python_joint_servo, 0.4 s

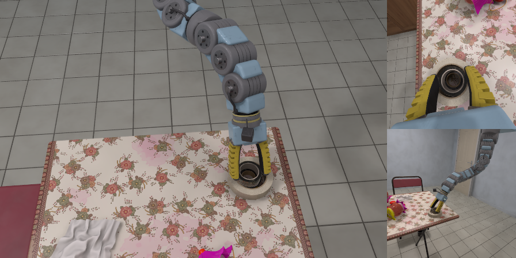R joints -27 1 24 25 33 -24 -150, 673 69 42, 56 7 -83, 13 -99 0, 57. Torso joints 280. Camera 1173 -103 868, -62 4 -79, 6 100 0
arm.servo_j([-0.479, 0.019, 0.421, 0.442, 0.568, -0.412, -2.621])
arm.gripper.move(0.057)
torso.move(0.280)

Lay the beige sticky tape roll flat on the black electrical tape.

arm.servo_j([-0.482, 0.020, 0.420, 0.441, 0.565, -0.411, -2.620])
arm.gripper.move(0.075)
